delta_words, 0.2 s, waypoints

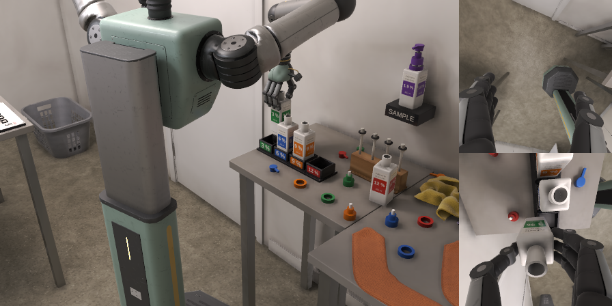R 164 689 1618, 0 100 1, -77 1 -64, 49, tips 0 -33 144, 23 34 146, 0 34 146, -23 34 146. L -314 563 1867, 0 100 0, 81 0 -58, 126, tips 0 76 145, 23 -74 147, 0 -74 147, -23 -74 147. Base. Camera 1720, -2 48 88, 100 3 0

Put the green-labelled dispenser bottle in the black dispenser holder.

R left 26 down 7 near 21 tipleft 1 close 15t500521494i500488498m500488498r500488498 L right 0 tipaway 0 B500500500
